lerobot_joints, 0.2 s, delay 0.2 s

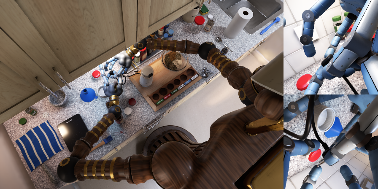R joints 31 56 -83 87 87 -52 -16, 732 124 169, 9 77 -63, 50 51 70, 63, tips 0 -42 179, 41 0 179, 0 41 179, -40 0 179. L joints 60 71 -132 113 -56 -42 -120, 719 132 164, 87 -48 -15, -35 -80 49, 19, tips 0 20 178, 116 0 177, 0 -19 178, -116 0 177. Torso joints 523. Base. Camera 171 337 1333, 25 -23 -94, -60 -80 3
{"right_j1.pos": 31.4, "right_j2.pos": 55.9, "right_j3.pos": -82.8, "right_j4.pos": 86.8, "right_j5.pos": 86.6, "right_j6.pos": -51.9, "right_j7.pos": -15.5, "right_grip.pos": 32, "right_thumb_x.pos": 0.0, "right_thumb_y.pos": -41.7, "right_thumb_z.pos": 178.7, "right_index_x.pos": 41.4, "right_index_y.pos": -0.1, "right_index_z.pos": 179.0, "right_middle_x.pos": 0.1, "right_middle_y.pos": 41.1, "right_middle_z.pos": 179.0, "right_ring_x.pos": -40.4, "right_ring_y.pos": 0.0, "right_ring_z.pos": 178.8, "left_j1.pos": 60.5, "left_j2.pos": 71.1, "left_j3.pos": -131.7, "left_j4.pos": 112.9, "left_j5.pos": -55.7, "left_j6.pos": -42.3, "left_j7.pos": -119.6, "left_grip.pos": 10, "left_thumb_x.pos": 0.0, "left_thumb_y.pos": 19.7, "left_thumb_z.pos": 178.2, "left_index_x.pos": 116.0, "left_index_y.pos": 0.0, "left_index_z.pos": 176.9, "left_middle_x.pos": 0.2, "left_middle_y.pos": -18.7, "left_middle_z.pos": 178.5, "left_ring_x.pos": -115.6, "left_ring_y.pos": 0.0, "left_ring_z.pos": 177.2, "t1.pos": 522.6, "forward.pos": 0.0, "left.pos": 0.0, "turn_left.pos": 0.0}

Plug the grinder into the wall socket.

{"right_j1.pos": 35.0, "right_j2.pos": 56.6, "right_j3.pos": -82.2, "right_j4.pos": 90.3, "right_j5.pos": 87.3, "right_j6.pos": -54.6, "right_j7.pos": -15.1, "right_grip.pos": 32, "right_thumb_x.pos": 0.0, "right_thumb_y.pos": -41.6, "right_thumb_z.pos": 178.8, "right_index_x.pos": 40.8, "right_index_y.pos": 0.1, "right_index_z.pos": 179.0, "right_middle_x.pos": 0.3, "right_middle_y.pos": 41.4, "right_middle_z.pos": 179.2, "right_ring_x.pos": -40.5, "right_ring_y.pos": 0.0, "right_ring_z.pos": 178.7, "left_j1.pos": 60.5, "left_j2.pos": 71.2, "left_j3.pos": -131.7, "left_j4.pos": 112.9, "left_j5.pos": -55.7, "left_j6.pos": -42.2, "left_j7.pos": -119.6, "left_grip.pos": 2, "left_thumb_x.pos": 0.0, "left_thumb_y.pos": -10.2, "left_thumb_z.pos": 157.9, "left_index_x.pos": 115.9, "left_index_y.pos": 0.0, "left_index_z.pos": 177.0, "left_middle_x.pos": 0.0, "left_middle_y.pos": 23.2, "left_middle_z.pos": 145.6, "left_ring_x.pos": -115.5, "left_ring_y.pos": 0.0, "left_ring_z.pos": 177.3, "t1.pos": 522.6, "forward.pos": 0.1, "left.pos": 0.0, "turn_left.pos": 0.0}
